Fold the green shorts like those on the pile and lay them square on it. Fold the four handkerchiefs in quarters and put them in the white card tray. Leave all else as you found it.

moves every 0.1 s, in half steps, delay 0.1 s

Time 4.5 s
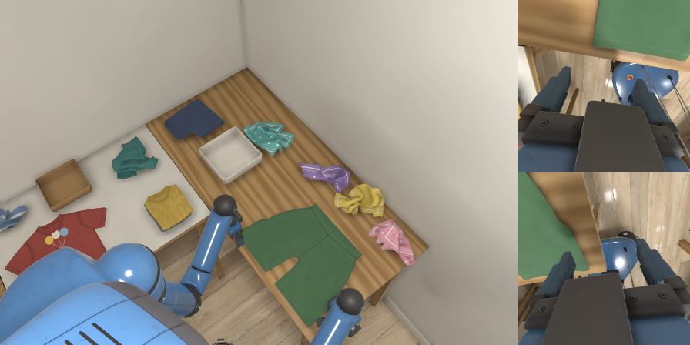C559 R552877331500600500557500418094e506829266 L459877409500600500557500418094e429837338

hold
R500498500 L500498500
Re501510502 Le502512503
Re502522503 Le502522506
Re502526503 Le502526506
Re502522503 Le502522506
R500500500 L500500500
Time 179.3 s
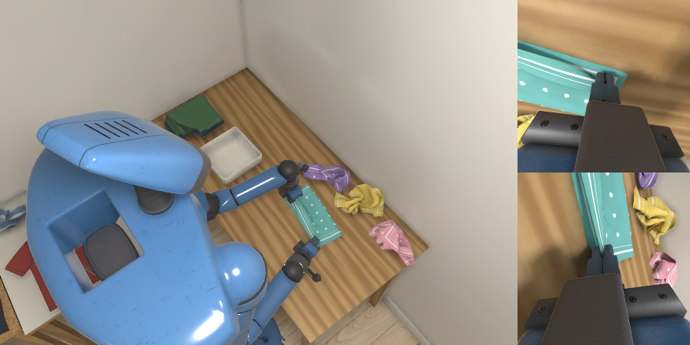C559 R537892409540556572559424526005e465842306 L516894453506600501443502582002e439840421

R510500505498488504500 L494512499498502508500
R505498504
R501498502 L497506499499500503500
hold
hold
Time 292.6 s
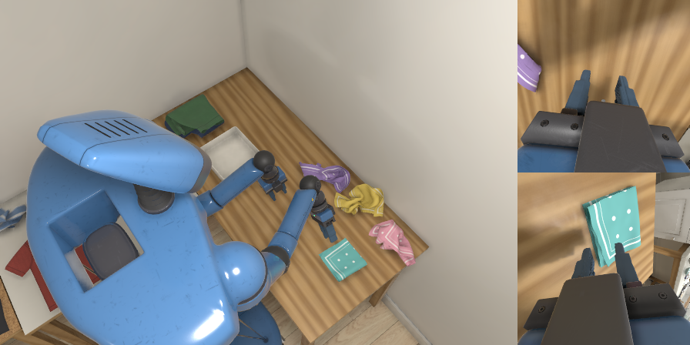C559 R551884406534578447539437432034e498832365 L503875449521598497417516447040e425844415

R513462473534498505500
R517460470534498505500
R524466456530496502500
R533474436524494501500
R539480423520494502500
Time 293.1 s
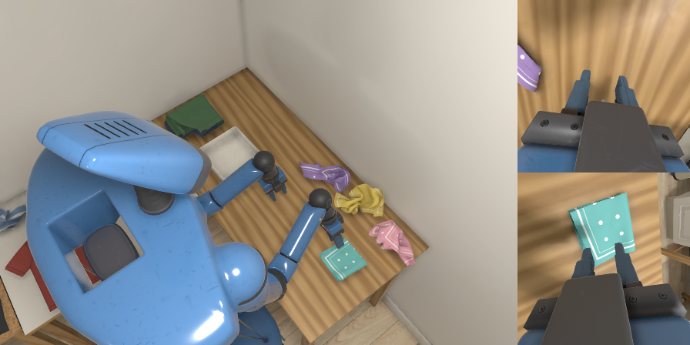C559 R556874397531592475543463418034e494840347 L503875449521598497417516447040e425844415

R541482419519494500500
R542482417517494501500
R543480418517494501500
R543480418519494500500
R543480418519492500500
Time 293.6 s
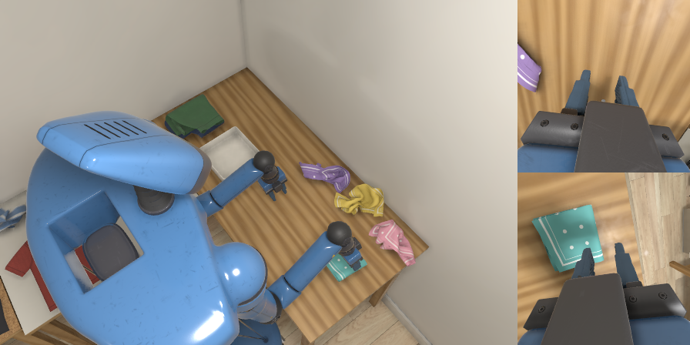C559 R567869375530595495549480415034e491843333 L503875449521598497417516447040e425844415

R540480418517492501500
R542480417519494500500
R543480418519494500500
R539480420516494499500
R532484435513496499500
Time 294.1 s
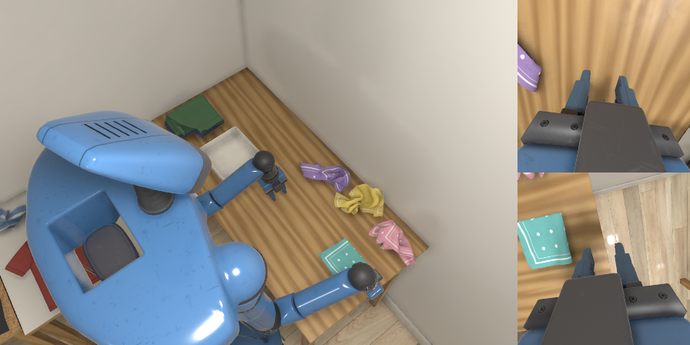C559 R580862350529594518556498417034e493843325 L503875449521598497417516447040e425844415

R523490454510498501500
R512494478
R503498493500500500500
hold
hold
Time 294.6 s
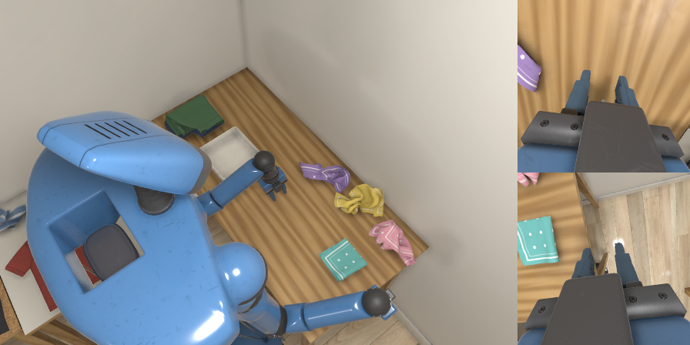C559 R584861341529593524557503418034e496843324 L503875449521598497417516447040e425844415

L516498488498500501500
L535496473
L556492457498500504500
L570490446497500507500
L575490443495500508500
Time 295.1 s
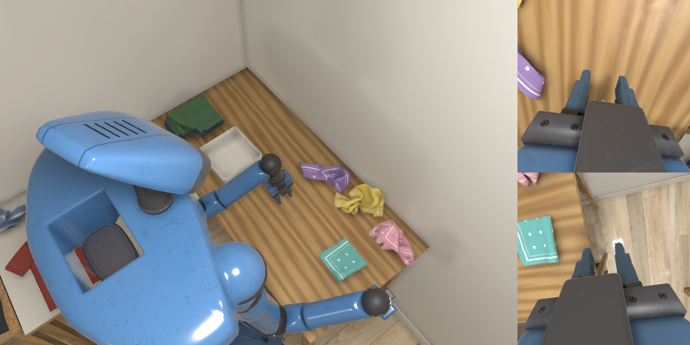C559 R584861341529593524557503418034e496843324 L511874444519598496416514447040e430843417

L575490443494500506500
L575490443494500506500
L575490443496500505500
L575488443496500505500
L574488441496500505500
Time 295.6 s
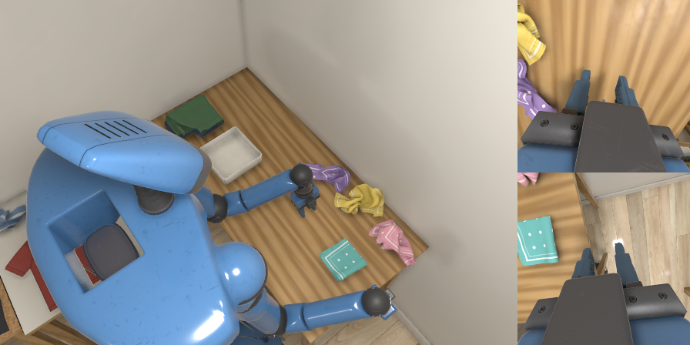C559 R584861341529593524557503418034e496843324 L534871426512599492416505446040e454835417

L574490441494500506500
L575490443494500506500
L575488443496500505500
L575488443496500505500
L575488443496500505500
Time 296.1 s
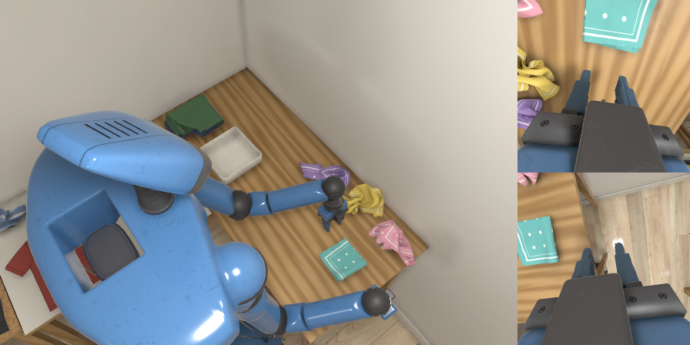C559 R584861341529593524557503418034e496843324 L553869411506599488416498446040e471824413

L573490444496500505500
L559492455496500505500
L542492469
L519496485
L505498497
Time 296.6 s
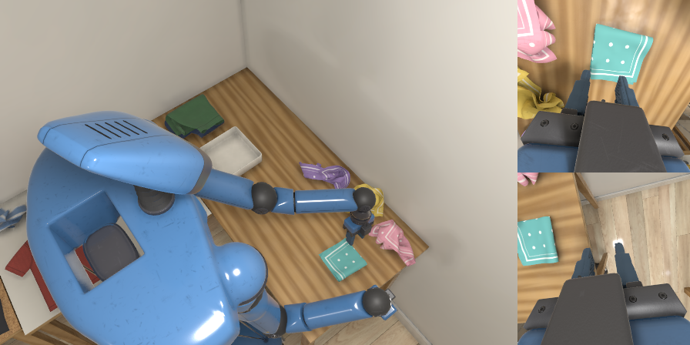C559 R584861341529593524557503418034e496843324 L570867398501599485416492446040e490803408

hold
hold
hold
R500508500e500508500 L500508500e500508500
R500522500e500524500 L500522500e500522500
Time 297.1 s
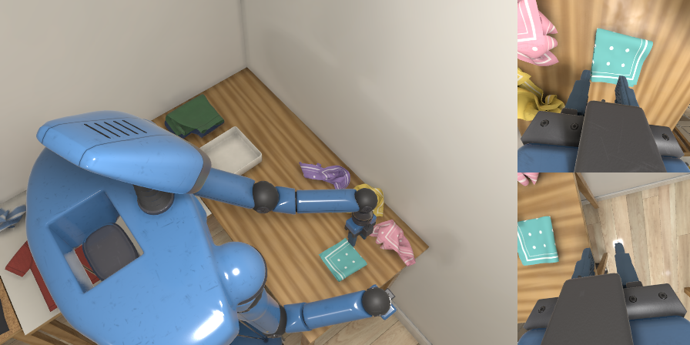C559 R584861341529593524557503418034e496843324 L571867397501599485416493446040e491803408

R500536500e500536500 L498538501e500536500
R500548500e497540499 L500548500e501538502
R500546500e497540499 L500546500e503538501
R500542500e497540499 L500542500e501538502
R500538500e500540500 L500538500e500538500
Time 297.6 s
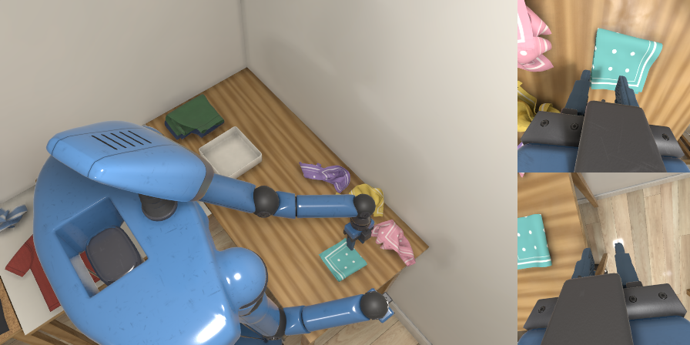C559 R584871341529593524557503418034e496852324 L571877397501599484416493446040e491811408

R497538499e500540500 L500536500e500538500
R500536500e500540500 L500536500e500540500
R500536500e502540499 L500538500e500540500
R500534500e503540501 L499536498e500542500
R500526500e507538500 L499526498e498542501
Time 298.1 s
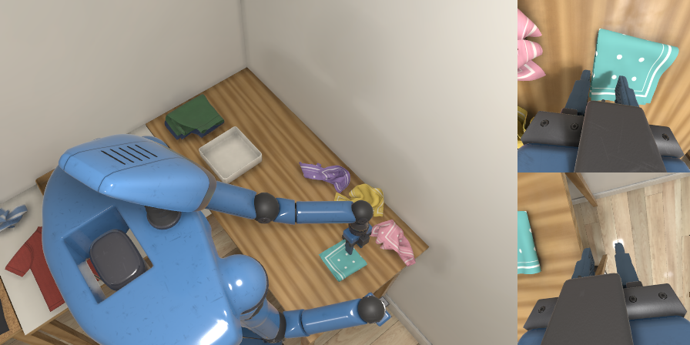C559 R584882341529593524557503418034e496863324 L571888397501599485416493446040e491822408

hold
hold
hold
hold
hold
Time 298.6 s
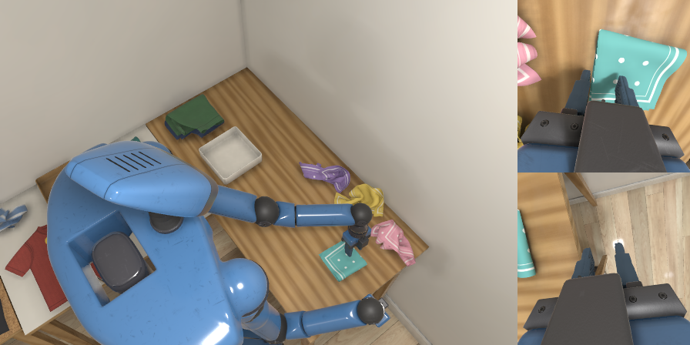C559 R584885341529593524557503418034e496868324 L571891397501599484416493446040e491827408

L501510502
L502518503
L504518502
L503518501
L503516501
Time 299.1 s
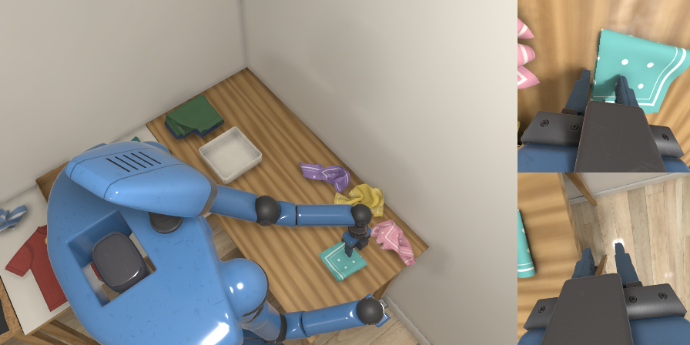C559 R584886341529593524557503418034e496868324 L572895398501599485416493446040e492826408

L503510501
L500504500
hold
hold
L497504499498500501480
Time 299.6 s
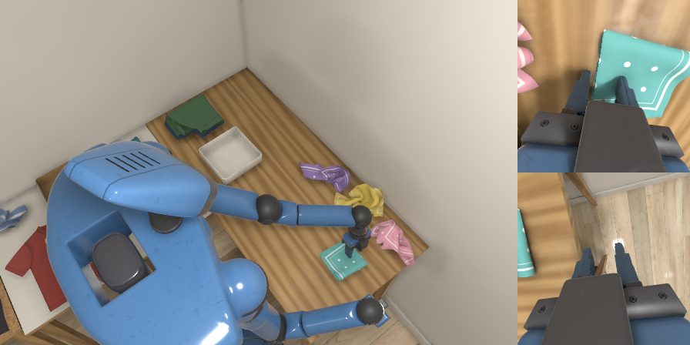C559 R584885341529593524557503418034e496868324 L572897398501599485416493446040e493824408

hold
hold
hold
hold
L497504499500500500492
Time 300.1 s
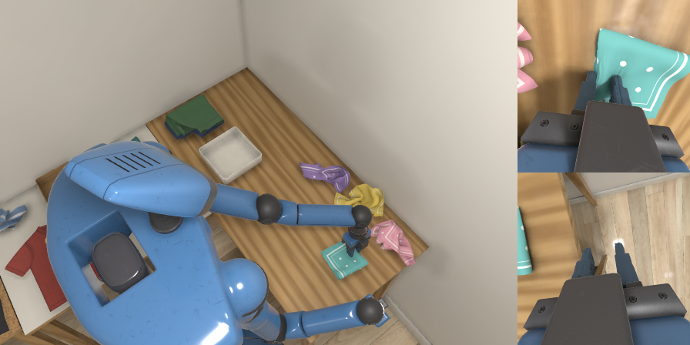C559 R584885341529593524557503418034e496868324 L572897398501599484416492446021e493824408

L500504500500500500490
hold
L496506498500500500508
L491504494
L489504493
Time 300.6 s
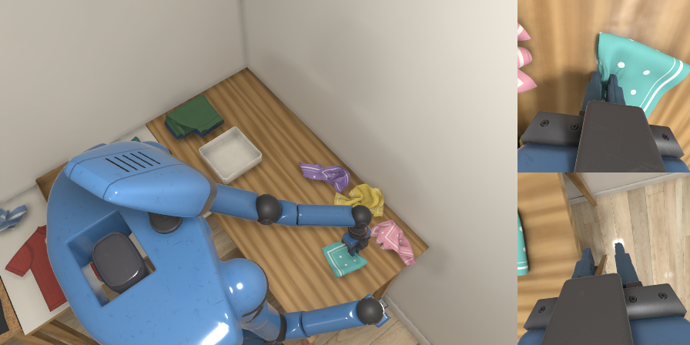C559 R584886341529593524557503418034e496868324 L572896397501599484416492446012e493824408

L490504495
hold
hold
L497504499
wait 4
L497504499500500500490
L497504499500500500490
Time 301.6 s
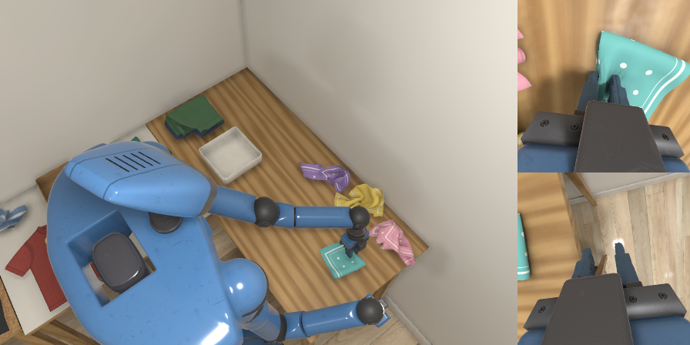C559 R584886341529593524557503418034e496868324 L570897396501599484416492446020e490828408

L497504499500500500490
hold
L497504499500500500493
L500504500500500500494
L500504500500500500495
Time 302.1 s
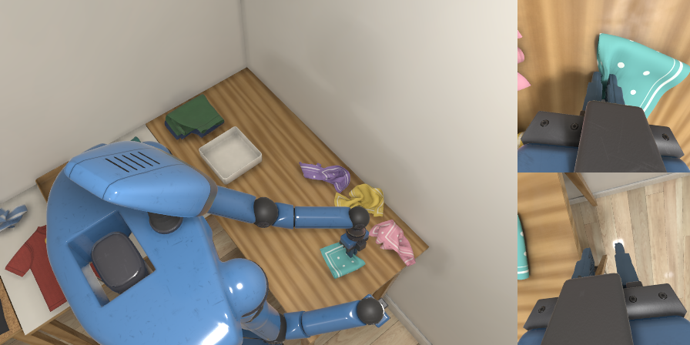C559 R584885341529593524557503418034e496868324 L570896396501599484416492446010e490828408

R500500500 L500504500500500500495
L497504499500500500495
L493504497
L493504497
L493504497
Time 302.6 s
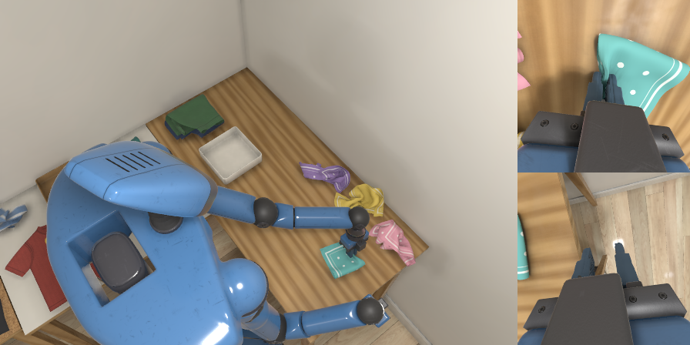C559 R584886341529593524557503418034e496868324 L570896396501599484416492446010e489829408

hold
hold
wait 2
R500496500 L497500499
R500484500e500486500 L497490499e500486500
R500468500e500468500 L500472500e500466500
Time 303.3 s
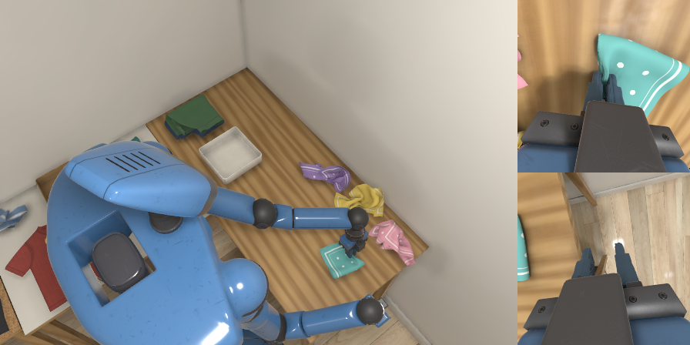C559 R584885341529593524557503418034e496868324 L569896396501599484416492446009e489830407

R500456500e500458500 L500456500e500458500
R498448501e504458500 L498446501e497460499
R498450501e504458500 L498448501e500462500
R500458500e500460500 L500458500e500460500
R502462499e500460500 L500462500e500460500
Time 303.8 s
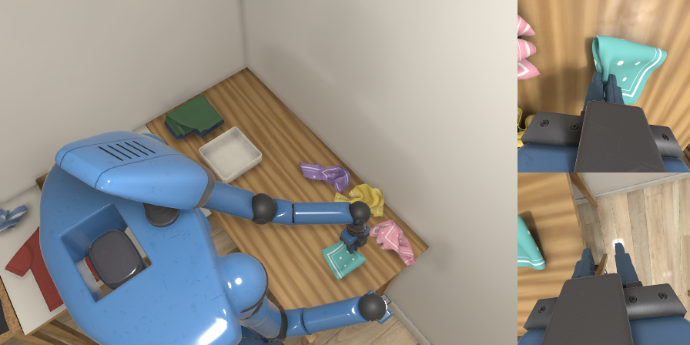C559 R584873341529593524557503418034e497857324 L569885396501599484416492446009e489820407

R500462500e500460500 L500462500e500460500
R500460500e500460500 L500462500e500460500
R499462498e497460499 L499462498e500460500
R499470498e494460499 L500468500e502458499
R500484500e494474499 L500484500e502470499
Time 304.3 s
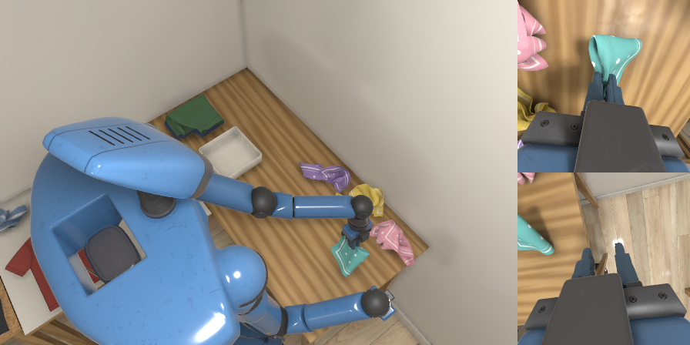C559 R584862341529593524557503418034e497846324 L569874396501599484416492446009e489809407

hold
hold
hold
hold
hold
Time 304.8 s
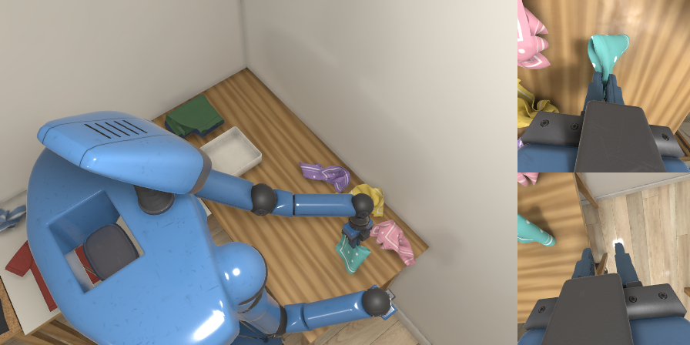C559 R584861341529593524557503418034e496843324 L569872396501599484416492446009e489805407

hold
hold
L492492510503500498500
L482486521506500494500
L471480533509498492500
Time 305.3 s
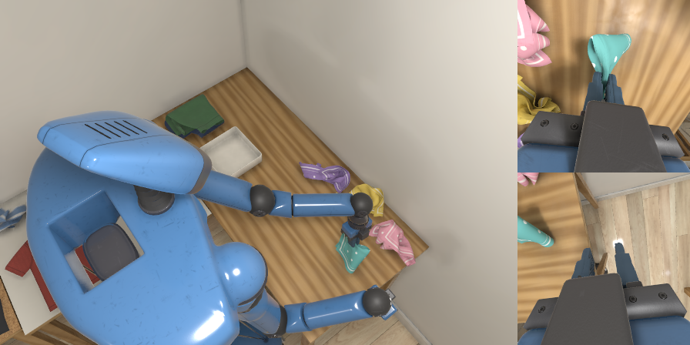C559 R585861341529593524557503418034e496843324 L568871397503599486416494446009e488807408

L463472542512498490500
L460470545512498490500
L461470544512498490500
L462470545512498490500
R500500500 L462472548512498490500
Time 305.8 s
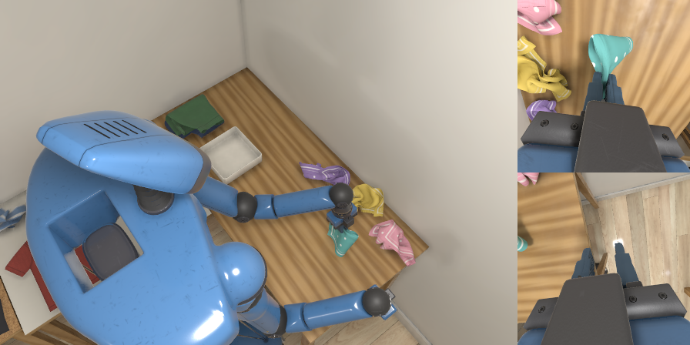C559 R584860341529593524557503418034e496843324 L558863409513599497417509445009e474822410

L460478556511498491500
L459484566510498494500
L456486573508496495500
L457488575508496495500
L457488575508498495500
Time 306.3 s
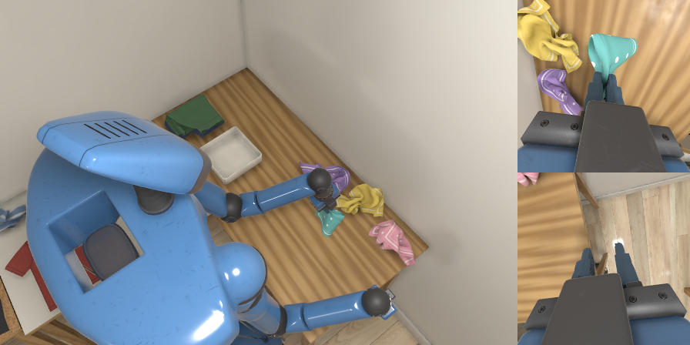C559 R584861341529593524557503418034e496843324 L546858426521598506420521444009e462831414

L456488576508498495500
L456488576508496495500
L457486575508496495500
L456486576510498496500
L456488576510498496500
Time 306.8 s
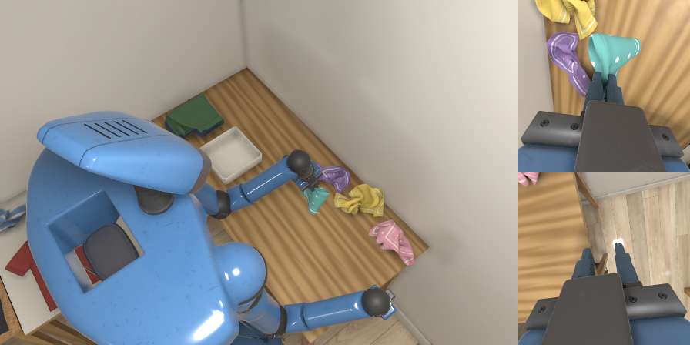C559 R584861341529593524557503418034e496843324 L534854448526595515423530444009e452836420

L457488575508496495500
L457488575508496495500
L456488576508498495500
L456492576507498496500
L458496576506498494500
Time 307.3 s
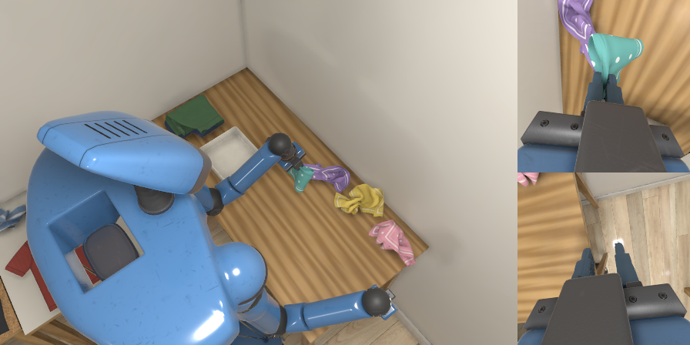C559 R584861341529593524557503418034e496843324 L522851469530593522426538445009e444838424

L460498575506500494500
L458500576504500495500
L458500576504500495500
L459500578506500494500
L459498578504500495500
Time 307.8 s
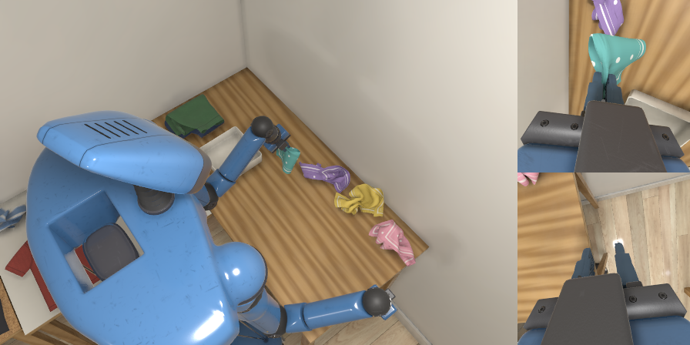C559 R584861341529593524557503418034e496843324 L510851491535590526428544446009e438839430

L460498575504500495500
L460500575504500495500
L458500576506498494500
L459500573506498494500
L460506563506500494500
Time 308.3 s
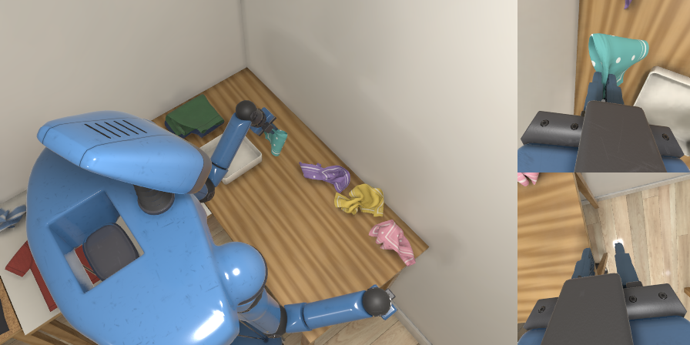C559 R584861341529593524557503418034e496843324 L499851512540587530431550448009e434838437

L461510554506500494500
L460514549507500493500
L461516546507500493500
L461516539505500492500
L461518527505500492500
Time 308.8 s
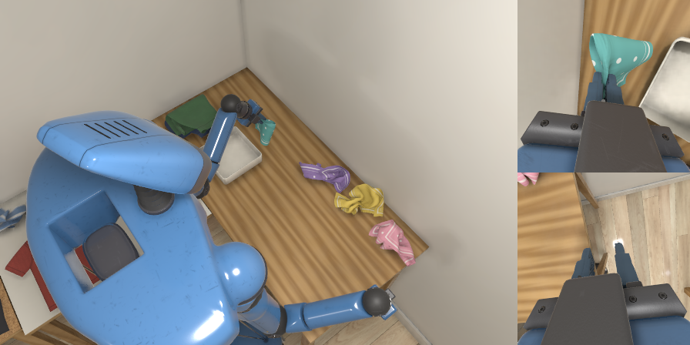C559 R584861341529593524557503418034e496843324 L488855527546582534434557451009e429838440

L463522505507498493500
L464526485507498493500
L465526475506500491500
L464526473506500491500
L466526477505500492500
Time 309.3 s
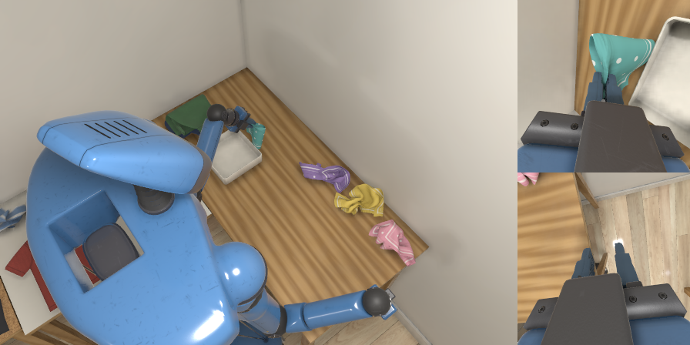C559 R584861341529593524557503418034e496843324 L478862525552576539439565455009e422841432

L470528479506500494500
L473528479504500495500
L474528481504500495500
L474526481504500495500
L474526481504500495500
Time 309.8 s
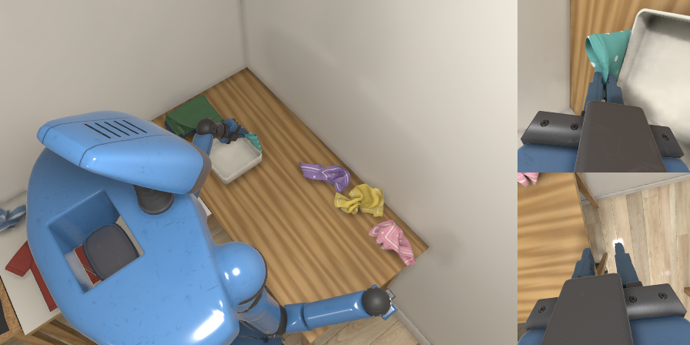C559 R584861341529593524557503418034e496843324 L469870520556571542443570458009e417844420

L474522481502500496500
L473520479
L470516479
L472514478
L478512483
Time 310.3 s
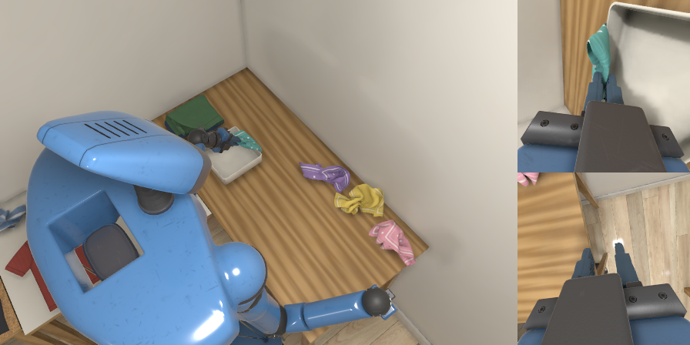C559 R584861341529593524557503418034e496843324 L462875514558569543444572459009e414845411

L485508488
L491504494
hold
hold
hold
hold
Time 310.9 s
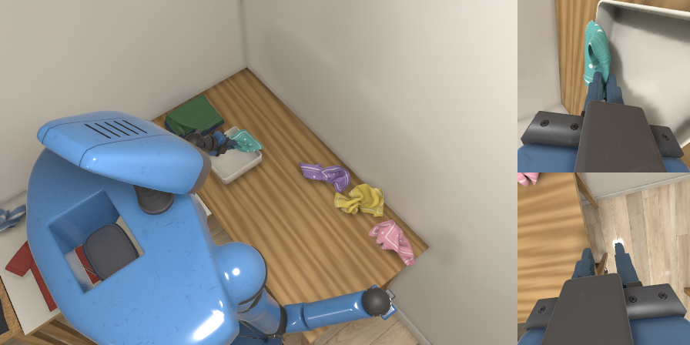C559 R584861341529593524557503418034e496843324 L459877512558569543444572458009e414844407

L495500496
L487504491
L480508487
L475508483
L474510481499500503500
L474512481498500504500
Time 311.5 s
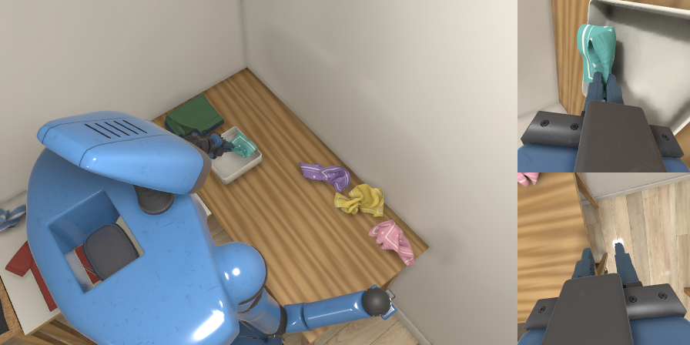C559 R584861341529593524557503418034e496843324 L455878509558569543444572459009e413844404

L477516482494500506500
L478524483490500511500
L480528487490500514500
L480528487489500516500
L483530487486500519500
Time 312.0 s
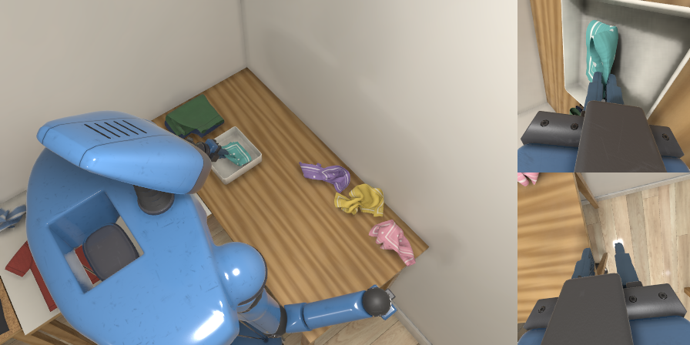C559 R584861341529593524557503418034e496843324 L448884504552576539439565454009e413844402

L486532490484500520500
L489528493487500517500
L492520495491500513500
L496510498495500508500
hold
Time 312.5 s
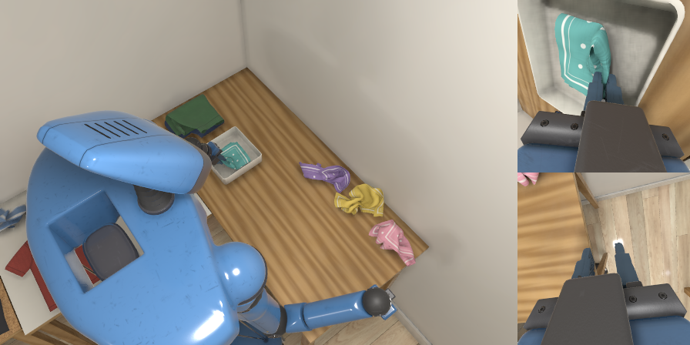C559 R584861341529593524557503418034e496843324 L445892502539587529430549448009e413844405

hold
hold
L500500500496500505521
L500500500490500511500
L500498500488500515500
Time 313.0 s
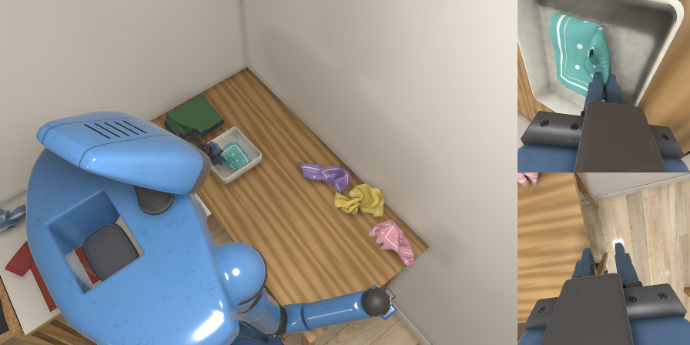C559 R584861341529593524557503418034e496843324 L444892501535590527428544446009e413844406

L500496500490500514500
L497492499493500511500
L496484498494500509500
L494474494
L492466495
